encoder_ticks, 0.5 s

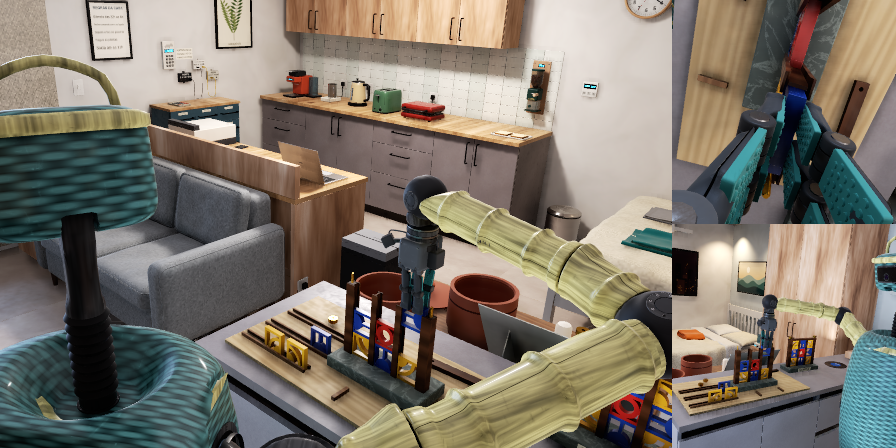R joints 124 63 70 110 108 95 -10, 657 -348 243, 0 0 -100, 83 -56 0, 11. Torso joints 689. Base. Camera -429 -320 821, 93 12 -36, 15 -99 4
3459,2760,2848,3304,3278,3128,1937,11,689,0,0,2048

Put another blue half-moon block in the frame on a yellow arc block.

3455,2761,2846,3308,3274,3123,1938,0,689,0,0,2048
